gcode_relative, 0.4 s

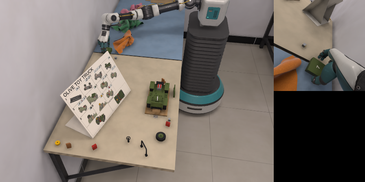R 409 -770 814, 0 0 -100, 99 -11 0, 69, tips 15 5 124, 24 89 125, 6 89 125, -10 40 66, -21 39 60. Base. Camera 1900 -265 1877, -70 -13 -70, -17 98 -1

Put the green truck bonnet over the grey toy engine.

G91 G1 X-0.2 Y0.0 Z-3.2 A0.0 B0.0 C0.0 S61.4
M100 (thumb) -0.1 5.9 0.0
M100 (index) -0.1 -6.1 0.0
M100 (middle) 0.0 -5.2 0.0
